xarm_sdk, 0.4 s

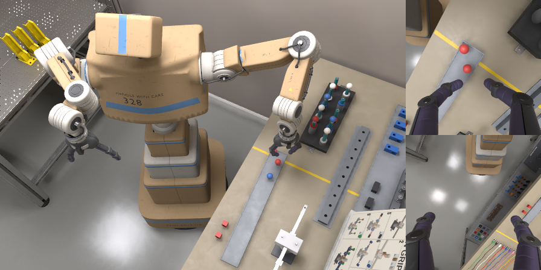R 388 -131 1257, 0 0 -100, 0 100 0, 126, tips 0 -74 146, 0 74 147. L 245 498 960, -1 1 -100, -14 99 1, 35, tips 0 26 146, 0 -26 146. Base. Camera 947 307 2365, -49 -7 -87, 0 100 -8
right.set_servo_cartesian([388.0, -130.7, 1257.3, -179.8, 0.0, -180.0])
right.set_gripper_position(850)
right.move_thumb(0.0, -74.4, 146.1)
right.move_index(0.0, 73.7, 146.7)
left.set_servo_cartesian([245.4, 498.1, 960.1, 179.6, -0.3, -172.0])
left.set_gripper_position(237)
left.move_thumb(0.0, 26.2, 145.7)
left.move_index(0.0, -25.5, 146.4)
base.move(0.0, 0.0, 0.0)

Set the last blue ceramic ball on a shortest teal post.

right.set_servo_cartesian([388.1, -131.5, 1257.1, -179.8, -0.1, -180.0])
right.move_index(0.0, 73.6, 146.8)
left.set_servo_cartesian([302.7, 449.8, 921.7, 180.0, -0.1, -172.4])
left.set_gripper_position(236)
left.move_thumb(0.0, 26.0, 145.6)
left.move_index(0.0, -25.6, 146.3)
